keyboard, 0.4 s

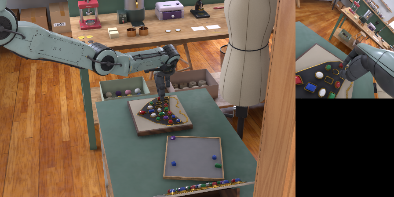R 33 935 1675, 2 100 -7, -17 8 98, 9, tips 19 35 149, 21 73 148, 8 53 89, -13 49 80. Camera 993, -1 49 87, 100 3 0

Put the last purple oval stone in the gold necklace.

> d1 r17 s1 x8 thumb 1 11 -3 index 3 -12 -3 middle 0 0 -2 ring 0 0 -2
